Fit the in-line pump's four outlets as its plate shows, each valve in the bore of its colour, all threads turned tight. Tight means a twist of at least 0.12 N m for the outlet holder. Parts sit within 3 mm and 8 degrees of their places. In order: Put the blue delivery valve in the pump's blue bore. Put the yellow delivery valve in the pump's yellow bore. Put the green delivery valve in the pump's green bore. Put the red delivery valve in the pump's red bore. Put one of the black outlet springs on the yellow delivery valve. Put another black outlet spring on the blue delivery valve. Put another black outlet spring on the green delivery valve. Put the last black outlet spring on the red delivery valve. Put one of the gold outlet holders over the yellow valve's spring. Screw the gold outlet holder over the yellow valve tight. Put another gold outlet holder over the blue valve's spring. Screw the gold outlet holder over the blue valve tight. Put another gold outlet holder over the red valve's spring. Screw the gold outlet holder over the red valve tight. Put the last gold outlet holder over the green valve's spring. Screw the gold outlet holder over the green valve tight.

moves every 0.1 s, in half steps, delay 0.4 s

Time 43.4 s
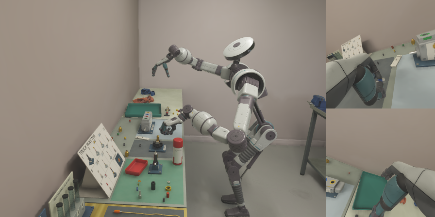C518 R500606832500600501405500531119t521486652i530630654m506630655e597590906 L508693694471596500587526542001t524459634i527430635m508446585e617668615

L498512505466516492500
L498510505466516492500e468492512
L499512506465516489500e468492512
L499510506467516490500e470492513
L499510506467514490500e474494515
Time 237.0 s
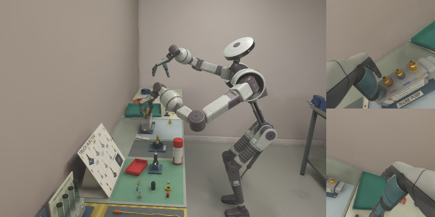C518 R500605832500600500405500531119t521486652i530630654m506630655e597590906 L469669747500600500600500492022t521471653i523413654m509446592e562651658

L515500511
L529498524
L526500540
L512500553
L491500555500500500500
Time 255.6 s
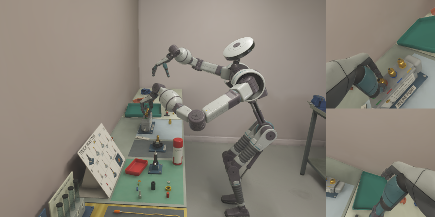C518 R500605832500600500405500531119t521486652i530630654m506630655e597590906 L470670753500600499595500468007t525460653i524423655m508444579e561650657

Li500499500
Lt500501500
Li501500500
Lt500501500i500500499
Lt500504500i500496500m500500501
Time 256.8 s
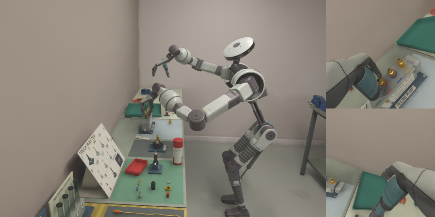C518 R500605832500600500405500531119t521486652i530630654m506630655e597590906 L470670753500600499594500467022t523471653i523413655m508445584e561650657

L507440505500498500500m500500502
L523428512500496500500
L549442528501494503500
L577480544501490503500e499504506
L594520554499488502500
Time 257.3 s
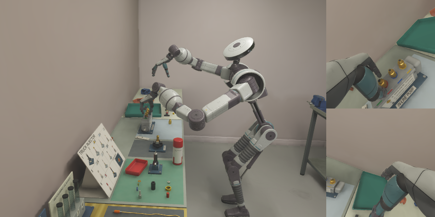C518 R500606832500600500405500531119t521486652i530630654m506630655e597590906 L470667753500600499594500467024t522472653i522412655m509446592e560649657

L597540558500490500500
L595548557500490500500
L595552557500490500500
L596554555499490502500e511544529
L594556554499490502500e512544532
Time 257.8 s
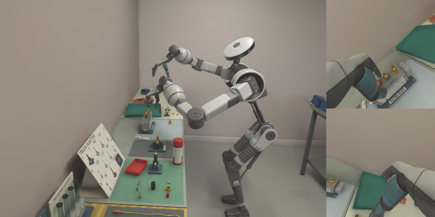C518 R500605832500600500405500531119t521486652i530630654m506630655e597590906 L484658761498600500596502473023t522472653i522412655m509446593e559648659

L587556551502490501500e514544537
L577554544502488501500e517544536
L561552535500490500500
L541546522499490502500
L520532513499492502500
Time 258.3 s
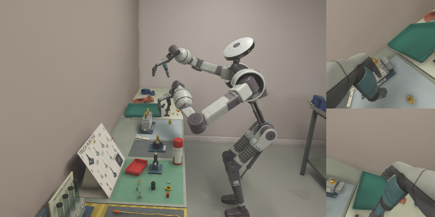C518 R500606832500600500405500531119t521486652i530630654m506630655e597591906 L508671775496600500598504482023t522472653i522412655m509446593e562660666

L509516504
L500504500
hold
hold
L499510502t499499500i500502500
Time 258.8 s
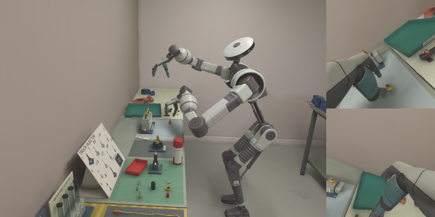C518 R500605832500600500405500531119t521486652i530630654m506630655e597590906 L522683783495600500599505491023t522472653i522412655m509446593e566669673

L499522502t500496500i501504500
L499532502t500492499i501509499m500500499
L498530499t500500501i500501500m500499500
L500528500t500501500i500501500
L500524500t500501500i500498500m500500501
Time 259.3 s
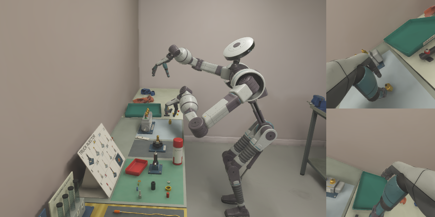C518 R500605832500600500405500531119t521486652i530630654m506630655e597590906 L521684783495600500600505492023t521472653i522412655m509446593e567669673

L500520500t500499500e505502493
L500514500e502500495
L500506500e500500496
hold
hold
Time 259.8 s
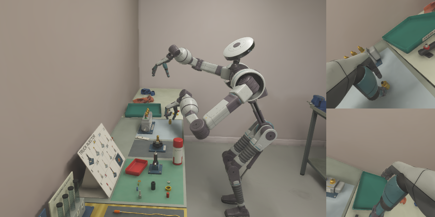C518 R500605832500600500405500531119t521486652i530630654m506630655e597590906 L521691784495600500600505491018t521469653i523416655m509445593e569672672

hold
L500500500t500496500i500502500
Lt500495500i500503500
Lt500495500i500503500
Lt500495500i500503500
Lt500496500i500503500
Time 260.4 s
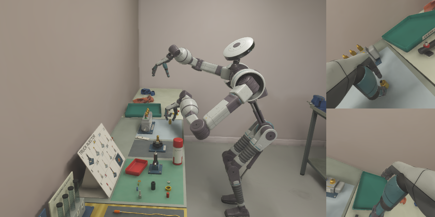C518 R500605832500600500405500531119t521486652i530630654m506630655e597590906 L521693783495600500599505492017t521468653i523416654m509446593e570672671

Lt500496500i500503500
Lt499496500i500504500
Lt499496500i500504500
Lt500495500i501504500
Lt500495500i500504500
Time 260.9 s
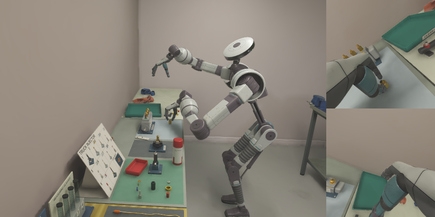C518 R500605832500600500405500531119t521486652i530630654m506630655e597590906 L521693783495600500600505492008t522461653i523420655m509446593e570672671

Lt500499500i500499500
Lt501494498i501505498m500500498
Lt502488495i502512496m500501496
Lt502484494i503516495
Li502515495m500500496
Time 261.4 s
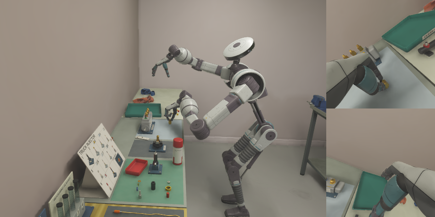C518 R500605832500600500405500531119t521486652i530630654m506630655e597590906 L521693783495600500600505492000t521456654i524425655m509446593e570672671

Lm500500496
Lt502486495m500500496
Lm500500496
hold
L500496500m500500496
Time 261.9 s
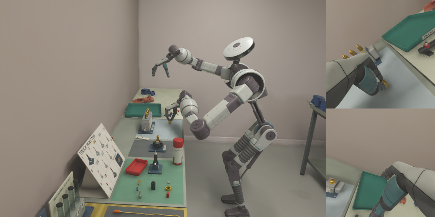C518 R500606832500600500405500531119t521486652i530630654m506630655e597590906 L521693783495600500600505492000t521454653i524426654m509446589e570672671

L495480496500498500500
L487460490500496500500m500499497
L469442476500492500500
L454436460501492498500e479464482
L438432447501492498500m500499498e479456473
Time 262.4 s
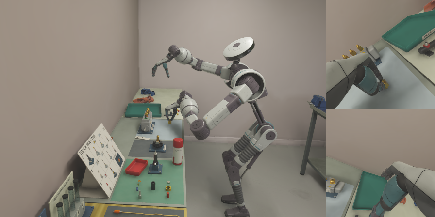C518 R500605832500600500405500531119t521486652i530630654m506630655e597590906 L521693783495600500600505492000t521454652i524426654m509446583e570672671

L430432441500492500500e480456470
L427436438500492500500e482458470
L427438438500492500500e484458471
L426436439499492502500e485456474
L426438439499490502500e484456476
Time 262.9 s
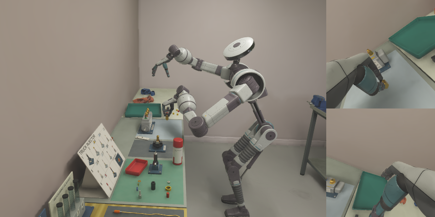C518 R500605832500600500405500531119t521486652i530630654m506630655e597590906 L513680776495600500600505497000t521454652i524426654m509445579e565666669

L427438438500490500500
L426442435500492500500
L423442436499492502500
L423450436499492502500
L428472440500492500500
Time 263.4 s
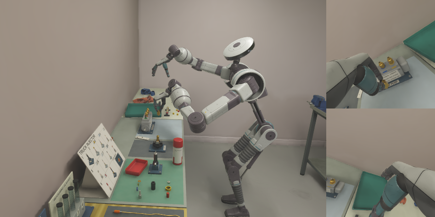C518 R500605832500600500405500531119t521486652i530630654m506630655e597590906 L494663761495600500600505504000t521454652i524426654m509444578e561655662

L438498447500492500500e501484483
L462524466499492502500e506500487
L482532486501492503500e507510494
L496526498499494502500
hold
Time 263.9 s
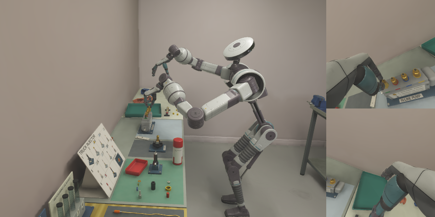C518 R500605832500600500405500531119t521486652i530630654m506630655e597590906 L475651744496600500599504512000t521454652i524426654m509444578e558646658

L501500503
hold
hold
L500502500
L498506504
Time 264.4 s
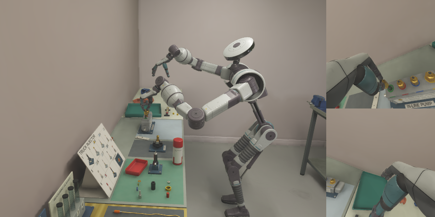C518 R500605832500600500405500531119t521486652i530630654m506630655e597591906 L470656740495600499598505517000t521454652i524426654m509444578e559646656

L498508504
L498506504
L500506500
L500506500
L500506500
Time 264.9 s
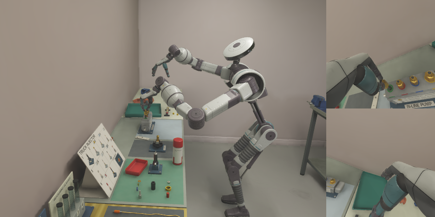C518 R500605832500600500405500531119t521486652i530630654m506630655e597591906 L470657740495600499598505517000t521454652i524426654m509444578e559647657

L500508500
L502510501
L502510501
L500510500
L500510500
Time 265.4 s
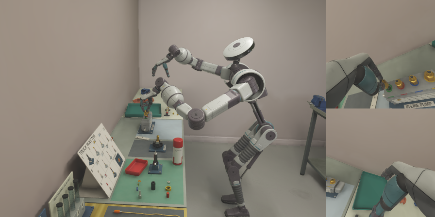C518 R500605832500600500405500531119t521486652i530630654m506630655e597591906 L469659740495600499598505517000t521454652i524426654m509444578e560648657

L500512500
L500510500
L500510500
L500510500
L502510501
